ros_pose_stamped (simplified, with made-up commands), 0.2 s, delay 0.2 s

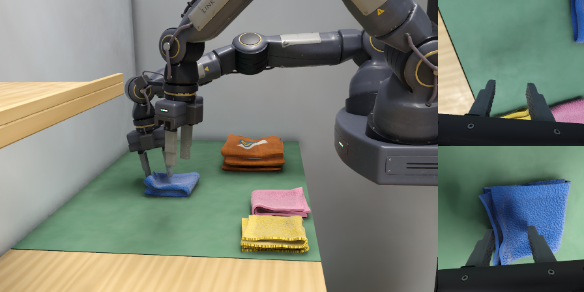R 629 -18 825, -17 0 -99, -99 0 17, 46. L 527 211 937, 8 -3 -100, -35 -94 0, 43. Base. Camera 335 1107 1192, 11 -96 -25, -99 -11 -2
right_pose: {position: {x: 0.6291, y: -0.0178, z: 0.8247}, orientation: {x: 0.703, y: -0.706, z: -0.061, w: 0.060}}
right_gripper: {position: 0.0464}
left_pose: {position: {x: 0.5270, y: 0.2108, z: 0.9370}, orientation: {x: 0.983, y: -0.180, z: 0.042, w: 0.009}}
left_gripper: {position: 0.0430}
base: {forward: 0.0000, left: 0.0000, turn_left: 0.000}

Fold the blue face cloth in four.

right_pose: {position: {x: 0.6359, y: -0.0174, z: 0.8346}, orientation: {x: 0.705, y: -0.707, z: -0.037, w: 0.039}}
right_gripper: {position: 0.0534}
left_pose: {position: {x: 0.5269, y: 0.2107, z: 0.9370}, orientation: {x: 0.983, y: -0.180, z: 0.042, w: 0.009}}
